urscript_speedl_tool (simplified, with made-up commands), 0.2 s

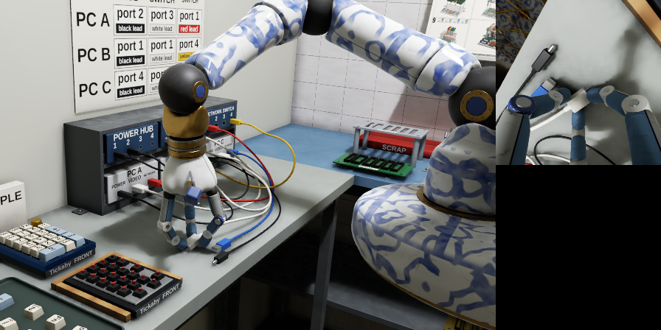R -71 363 760, 7 99 7, -94 5 33, 25, tips 0 -20 147, 17 10 145, -18 11 147. Base. Camera 383, 2 29 96, 100 -6 0

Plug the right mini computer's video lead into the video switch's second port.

speedl(in_tool([-0.001, -0.004, 0.001, 0.00, 0.00, 0.00]), a=5)
rq_move(218)
set_thumb([0.000, 0.005, -0.003])
set_index([-0.001, 0.001, -0.007])
set_middle([0.003, 0.000, -0.002])
set_base([0.000, 0.000, 0.00])
